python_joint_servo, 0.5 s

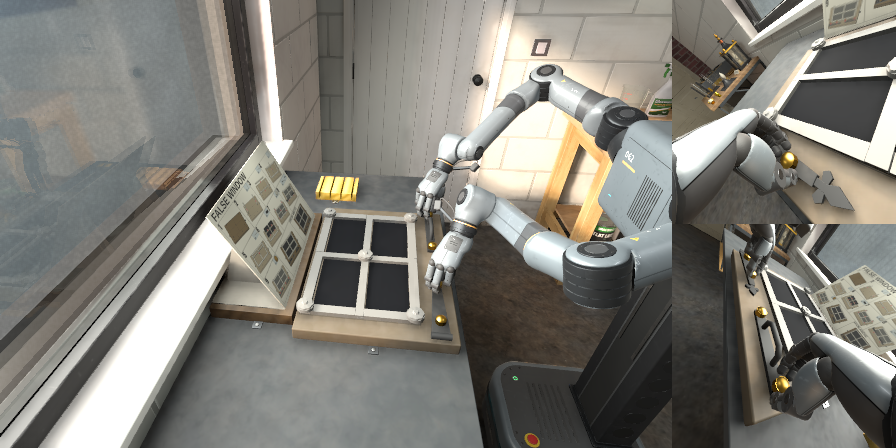R joints 81 86 -99 117 98 -25 -10, 550 -228 29, 1 2 -100, 64 77 2, 27, tips 17 25 123, 26 69 124, 6 69 125, -13 41 66. L joints 74 44 -84 110 55 -106 142, 549 100 29, 0 0 -100, -50 -87 0, 28, tips 16 -25 124, 26 -70 125, 6 -69 124, -13 -40 66. Torso joints 666. Base. Camera 704 861 718, 12 -81 -57, -99 -13 -1
right.servo_j([1.407, 1.503, -1.729, 2.046, 1.708, -0.444, -0.169])
right.gripper.move(0.027)
right.move_thumb(0.017, 0.025, 0.123)
right.move_index(0.026, 0.069, 0.124)
right.move_middle(0.006, 0.069, 0.125)
right.move_ring(-0.013, 0.041, 0.066)
left.servo_j([1.284, 0.763, -1.475, 1.920, 0.966, -1.843, 2.480])
left.gripper.move(0.028)
left.move_thumb(0.016, -0.025, 0.124)
left.move_index(0.026, -0.070, 0.125)
left.move_middle(0.006, -0.069, 0.124)
left.move_ring(-0.013, -0.040, 0.066)
torso.move(0.666)
base.move(0.000, 0.000, 0.000)

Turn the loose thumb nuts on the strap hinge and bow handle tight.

right.servo_j([1.407, 1.503, -1.730, 2.047, 1.706, -0.444, -0.167])
right.gripper.move(0.026)
right.move_thumb(0.017, 0.026, 0.124)
right.move_index(0.025, 0.068, 0.124)
right.move_middle(0.006, 0.067, 0.125)
right.move_ring(-0.013, 0.040, 0.066)
left.servo_j([1.283, 0.764, -1.478, 1.917, 0.960, -1.836, 2.473])
left.gripper.move(0.027)
left.move_thumb(0.017, -0.027, 0.124)
left.move_index(0.026, -0.068, 0.125)
left.move_middle(0.006, -0.067, 0.124)
